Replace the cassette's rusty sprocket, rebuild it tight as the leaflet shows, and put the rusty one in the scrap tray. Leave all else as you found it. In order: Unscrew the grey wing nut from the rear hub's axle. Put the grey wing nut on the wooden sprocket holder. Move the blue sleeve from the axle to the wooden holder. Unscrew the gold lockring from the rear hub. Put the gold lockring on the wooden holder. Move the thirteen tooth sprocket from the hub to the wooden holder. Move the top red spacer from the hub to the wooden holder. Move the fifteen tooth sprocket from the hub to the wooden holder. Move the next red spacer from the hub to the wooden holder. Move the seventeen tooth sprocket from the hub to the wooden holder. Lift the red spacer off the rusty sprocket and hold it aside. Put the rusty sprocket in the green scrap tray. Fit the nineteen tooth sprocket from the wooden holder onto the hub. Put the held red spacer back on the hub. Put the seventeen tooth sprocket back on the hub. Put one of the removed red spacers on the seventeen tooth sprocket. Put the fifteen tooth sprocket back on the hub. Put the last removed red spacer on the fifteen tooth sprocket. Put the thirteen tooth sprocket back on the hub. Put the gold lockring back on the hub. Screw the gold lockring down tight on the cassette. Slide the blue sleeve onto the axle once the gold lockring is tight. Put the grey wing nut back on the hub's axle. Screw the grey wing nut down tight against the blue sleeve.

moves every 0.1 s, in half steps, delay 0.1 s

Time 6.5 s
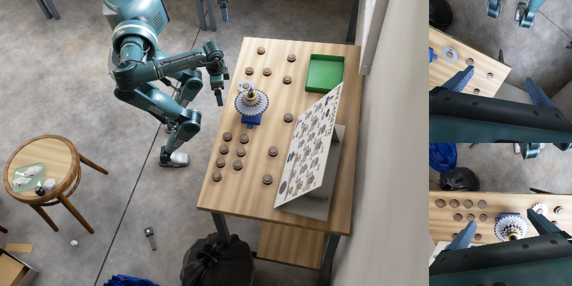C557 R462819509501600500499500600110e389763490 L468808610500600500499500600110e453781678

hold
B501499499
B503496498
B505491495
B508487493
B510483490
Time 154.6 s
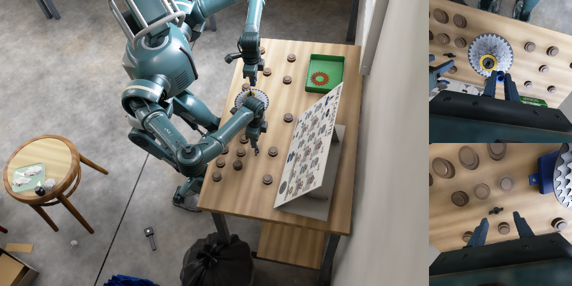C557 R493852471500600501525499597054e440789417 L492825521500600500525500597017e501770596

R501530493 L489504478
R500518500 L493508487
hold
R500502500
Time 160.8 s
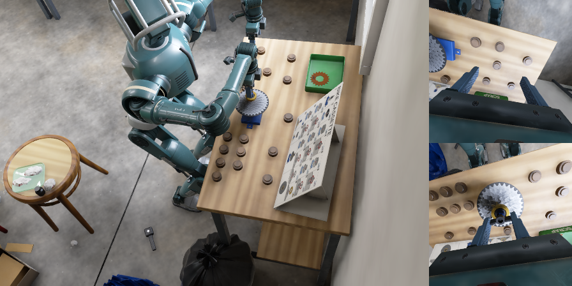C557 R490828514500600500524500597043e462774445 L498823575500600500525500597090e480782647

hold
hold
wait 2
R500502500500546500500
R500502500500594500500e495480503
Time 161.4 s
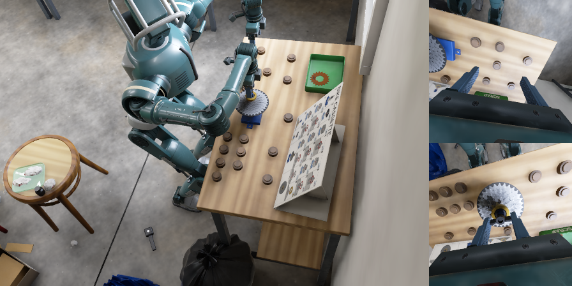C557 R490828514500600500529500596043e462774445 L498823575500600500525500597090e480782647

R500502500500612500500
R500502500498612499500
R500502500500612500500
R500502500500612500500e492474507
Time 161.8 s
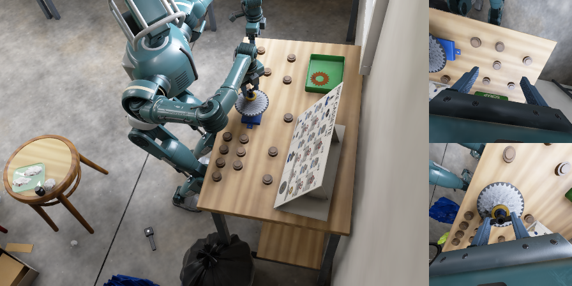C557 R490828514501600500590499544043e460770446 L498823575500600500525500597090e480782647

R500502500500612500500
R500502500500606500500
R500498500500566500500
R500496500
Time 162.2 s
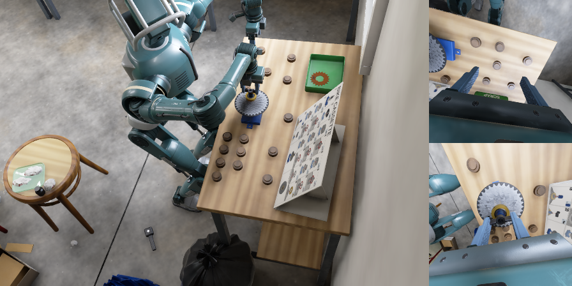C557 R490828514500600500594500467043e459765447 L498823575500600500525500597090e480782647

R500494500500504500500
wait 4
R500500500
hold
hold
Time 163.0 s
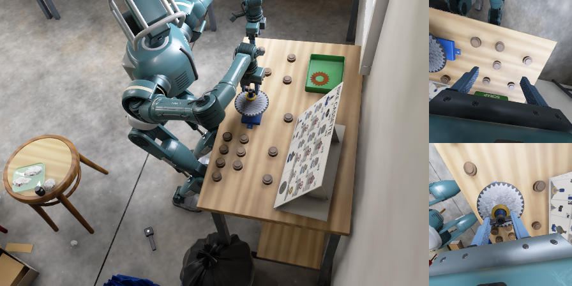C557 R490828514501600500593500463043e458764447 L498823575500600500525500597090e480782647

hold
R500500500500500500514
R500500500500500500511
hold
hold
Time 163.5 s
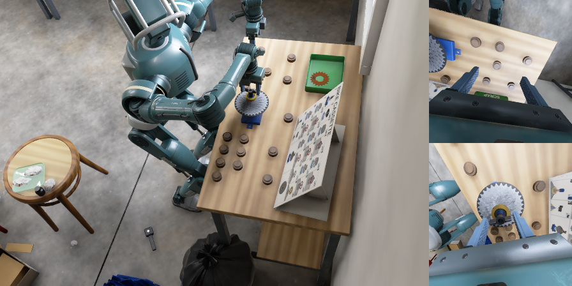C557 R490828514501600500593500463054e458764447 L498823575500600500525500597090e480782647

R497500495
R491502480
R482502471
R472502480
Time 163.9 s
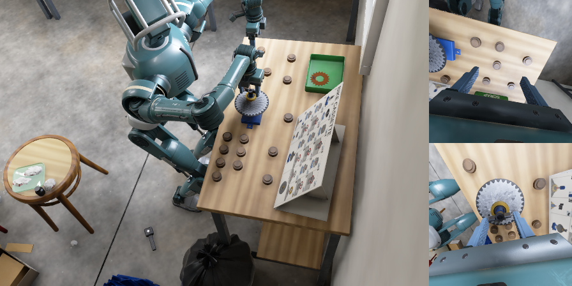C557 R489828512501600500593500463054e457764445 L498823575500600500525500597090e480782647

R465502495
R464500507
R468500515
R470500522
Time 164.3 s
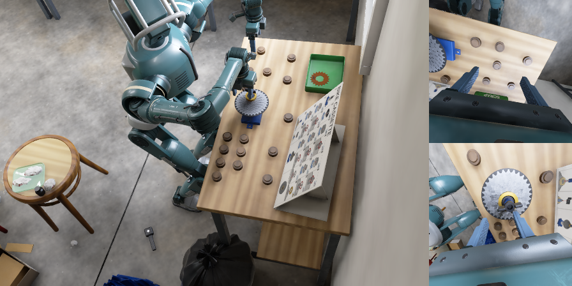C557 R482828511501600500593499463054e455764441 L498823575500600500525500597090e480782647

R476500527
R489500537
R505500542
R518500542
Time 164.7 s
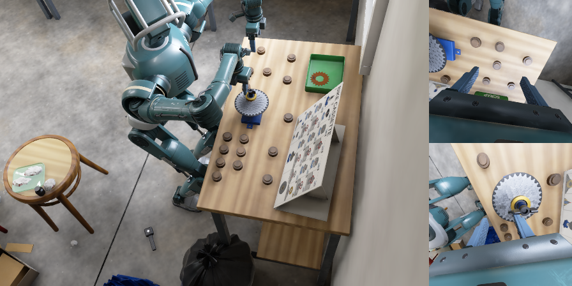C557 R478828518501600500593499463054e457762445 L498823575500600500525500597090e480782647

R525500536
R533500519
R537500499
R534500483e498500496
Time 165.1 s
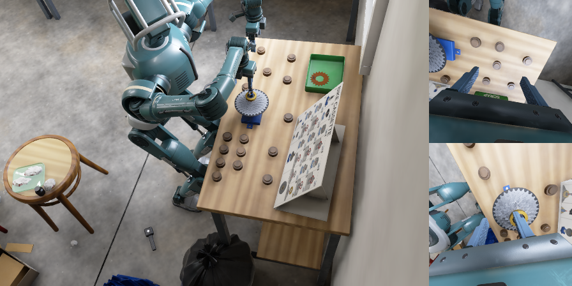C557 R484828523500600500593500463053e461763452 L498823575500600500525500597090e480782647

R527500473e493500487
R514500463
R498500458
R484500456
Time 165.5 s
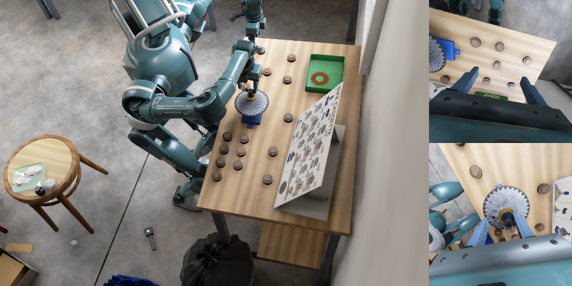C557 R488828518501600501593500463054e459763449 L498823575500600500525500597090e480782647

R473500463
R465500480
R463500499
R465500515
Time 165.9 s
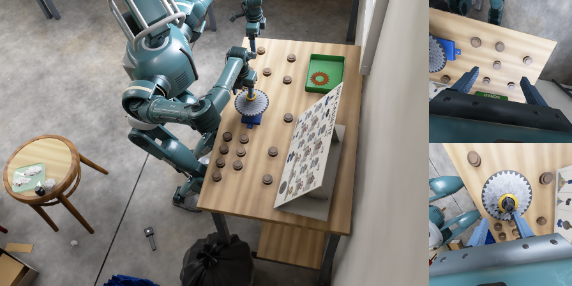C557 R482828511501600500593499463054e455763442 L498823575500600500525500597090e480782647

R473500527
R487500538
R502500545
R516500544
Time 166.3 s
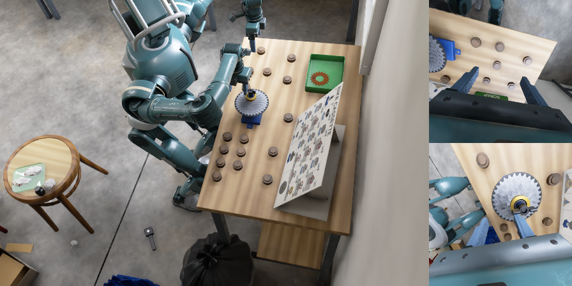C557 R478828517501600500593499463054e456762445 L498823575500600500525500597090e480782647

R525500536
R533500519
R537500501
R536500487
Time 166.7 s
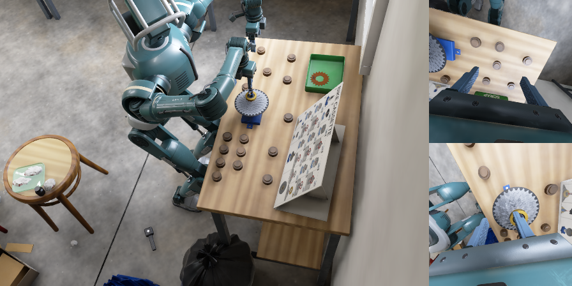C557 R485828523500600500593500463053e461763452 L498823575500600500525500597090e480782647

R528500474
R513500462e486496473
R498500455
R484500456
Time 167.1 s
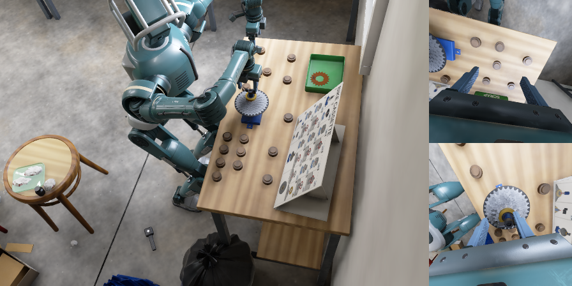C557 R488828518500600501593500463054e459764449 L498823575500600500525500597090e480782647

R475500464
R467500481
R463500499
R464500513
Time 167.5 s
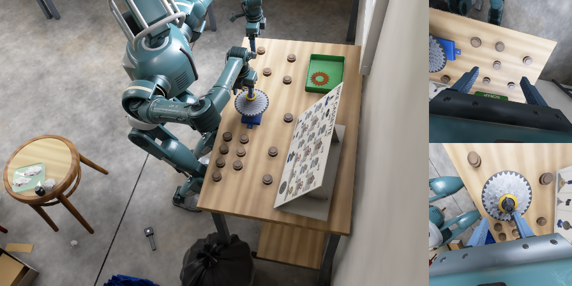C557 R482828512501600501593499463054e455763442 L498823575500600500525500597090e480782647

R472500526
R487500538
R502500545
R516500544
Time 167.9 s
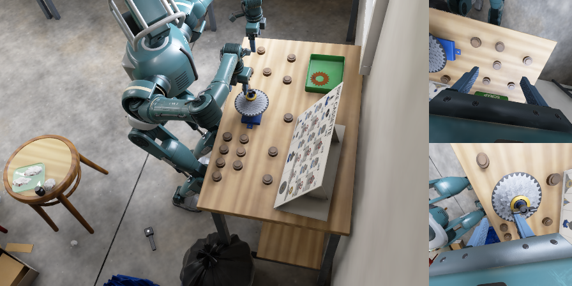C557 R478828517501600500593499463054e456762445 L498823575500600500525500597090e480782647

R525500536
R533500519
R532500505
R520500501
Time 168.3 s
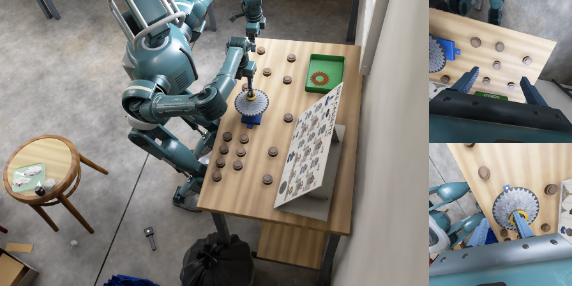C557 R484828523500600500593500463053e461763453 L498823575500600500525500597090e480782647

hold
hold
hold
R513500487
R521500476
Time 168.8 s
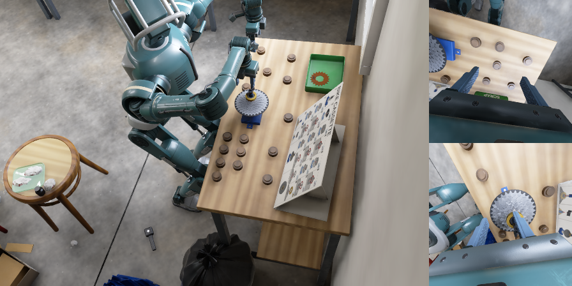C557 R485828523500600500593500463054e461763453 L498823575500600500525500597090e480782647

R516500464
R504500457
R488500457
R475500460e476492466
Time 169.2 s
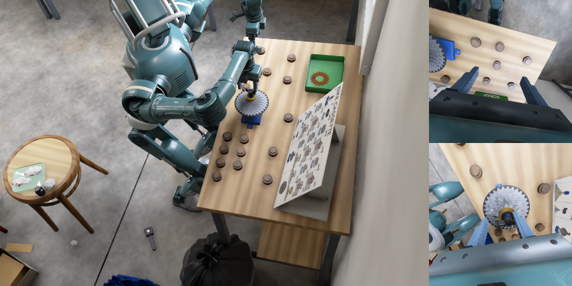C557 R488828516501600501593500464054e458764446 L498823575500600500525500597090e480782647

R469500475
R465500493
R464500510
R469500524
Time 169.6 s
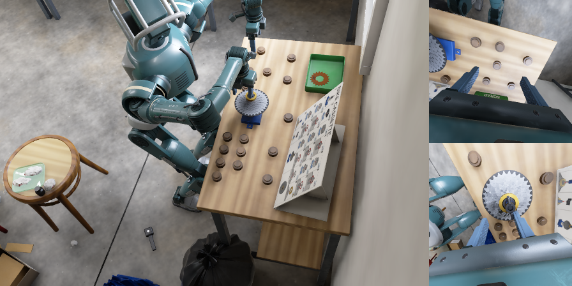C557 R482828512501600500593499463054e455763442 L498823575500600500525500597090e480782647

R481500536
R496500543
R512500543
R523500539
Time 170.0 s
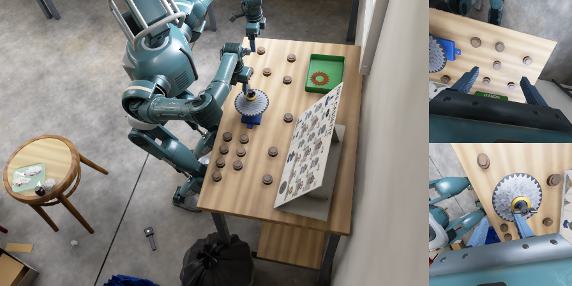C557 R478828518501600500593499463054e457762447 L498823575500600500525500597090e480782647

R534500525
R538500507
R536500490
R531500481
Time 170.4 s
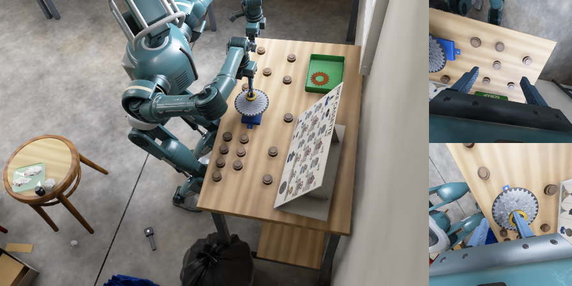C557 R484828523500600500593500463053e461763453 L498823575500600500525500597090e480782647

R519500476
R510500477
R511500486
R515500491
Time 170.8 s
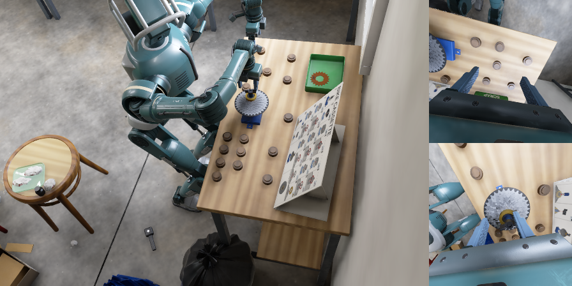C557 R489828519500600500593500463054e460764450 L498823575500600500525500597090e480782647

R515500491
R511500486
R502500484e492494491
R494500485
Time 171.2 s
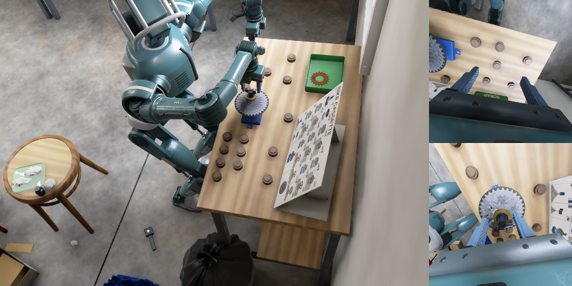C557 R491828517500600500593500463054e460765449 L498823575500600500525500597090e480782647

R493500492
hold
hold
R500500500500500500483
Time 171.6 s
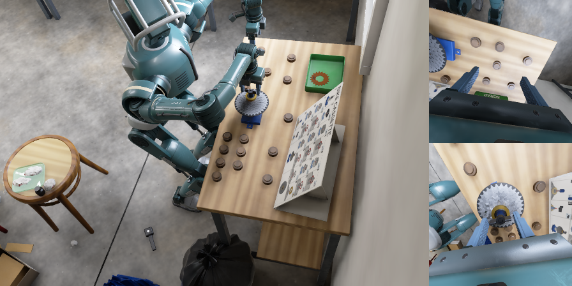C557 R491828515501600500593499463054e458764447 L498823575500600500525500597090e480782647

hold
hold
hold
hold
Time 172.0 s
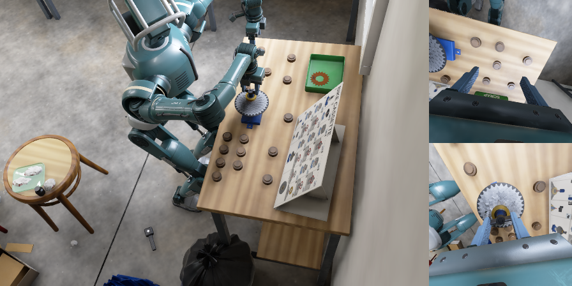C557 R491828515501600500593499463043e458764447 L498823575500600500525500597090e480782647

hold
R500500500500544500490
R500500500500590500500
R500500500500606500500
R500500500500608500500e490470513
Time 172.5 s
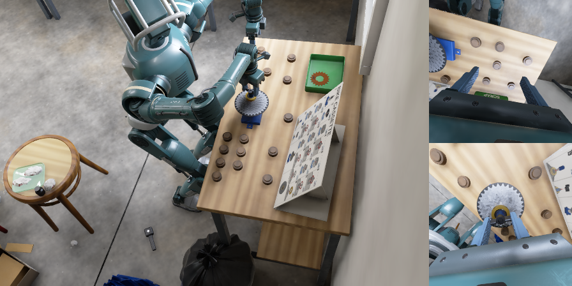C557 R491828515501600500569500428043e458762448 L498823575500600500525500597090e480782647

R500500500500608500500
R500500500500604500500
R500500500500586500500
R499500502500566500500
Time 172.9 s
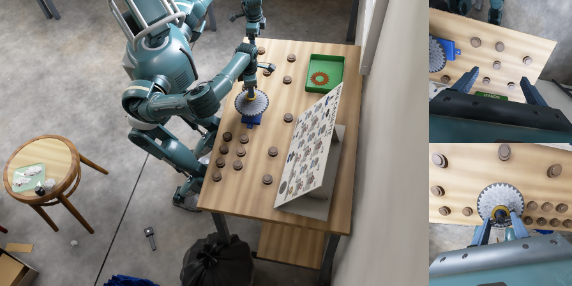C557 R491828514501600500498500400043e456756450 L498823575500600500525500597090e480782647

R499500502500544500500
R499500502500530500500
R499500502500524500500
R499498502500520500500
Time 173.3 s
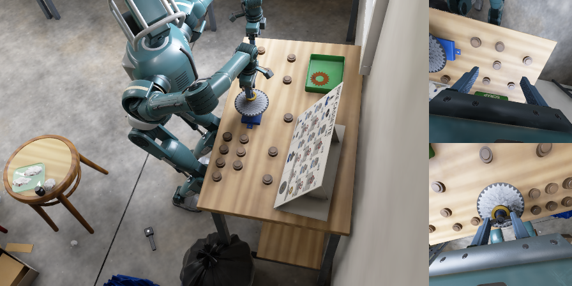C557 R491828514501600500467500405043e454754451 L498823575500600500525500597090e480782647

R499498502500514500500
R499498502500510500500
R499498502500508500500
R499498502500508500500
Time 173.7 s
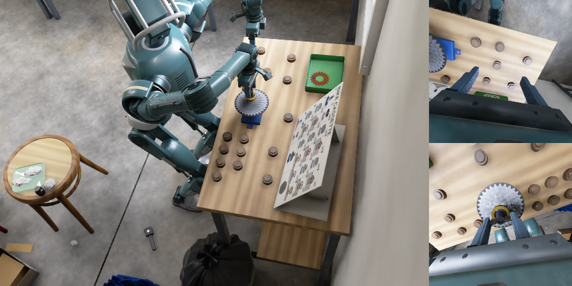C557 R491828514501600500458500409043e454753452 L498823575500600500525500597090e480782647

R499498502500508500500
R499498502500506500500e497492508
R500500500500500500500
hold
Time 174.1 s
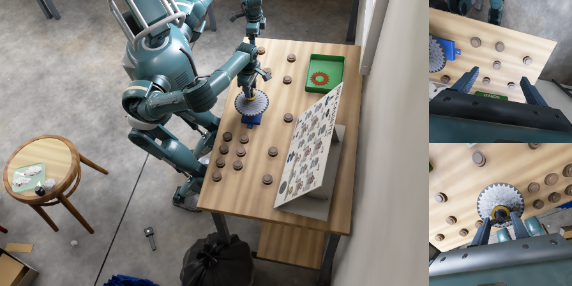C557 R491828514501600500454500411043e454752452 L498823575500600500525500597090e480782647

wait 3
R500500500500498500514
R500500500500498500511
hold
hold
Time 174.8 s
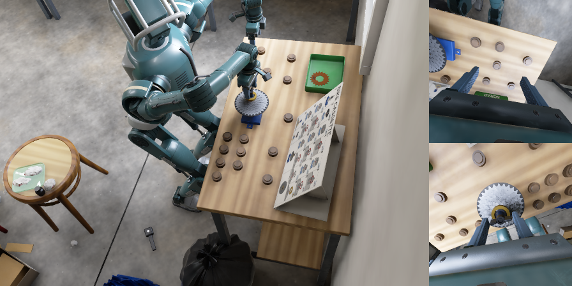C557 R491828514501600500455500411054e453752453 L498823575500600500525500597090e480782647

hold
R498486499
R495466496
R481450479
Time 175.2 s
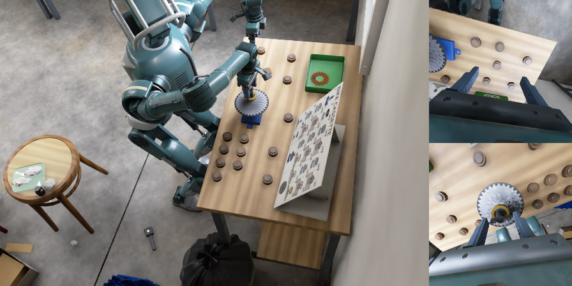C557 R490826514501600500455500411054e453751452 L498823575500600500525500597090e480782647

R461446456500500500536
R444454435
R434466425
R436478426
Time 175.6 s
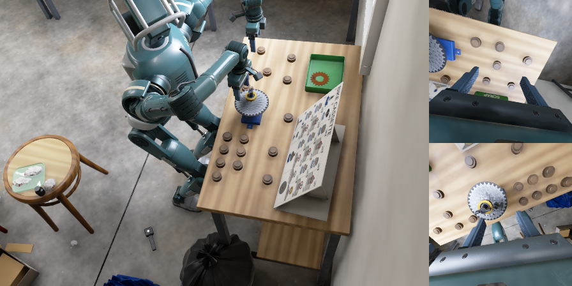C557 R481816504501600500455501411071e443747443 L498823575500600500525500597090e480782647

R443488434
R456494450
R469498465
R482500481
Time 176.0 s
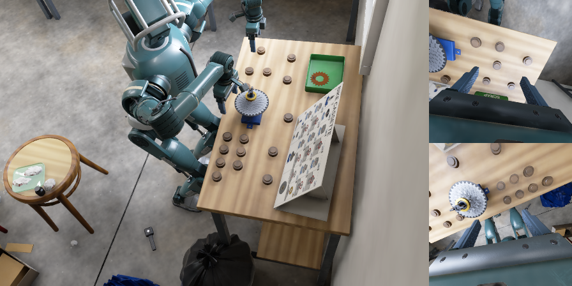C557 R470813491501600500455501411090e429749429 L498823575500600500525500597090e480782647

hold
hold
hold
hold
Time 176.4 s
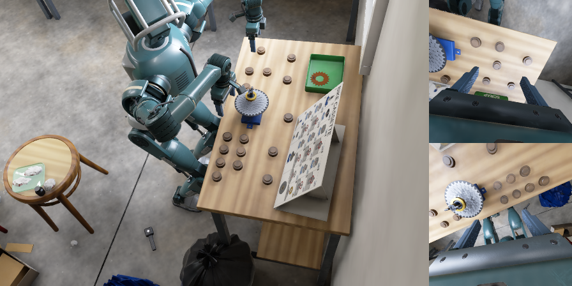C557 R468813489501600500455500411090e427749427 L498823575500600500525500597090e480782647

hold
hold
hold
hold
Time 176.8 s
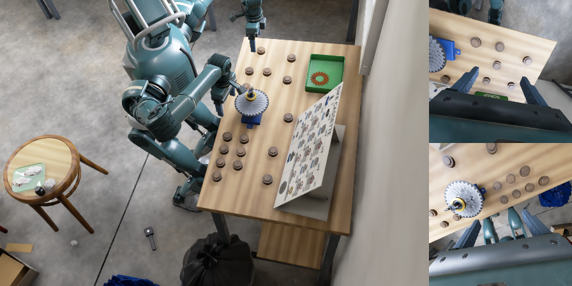C557 R468813489501600500455500411090e427749427 L498823575500600500525500597090e480782647

hold
hold
hold
hold
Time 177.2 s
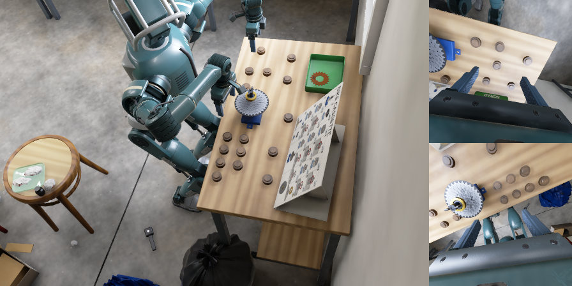C557 R468813489501600500455500411090e427749427 L498823575500600500525500597090e480782647

done
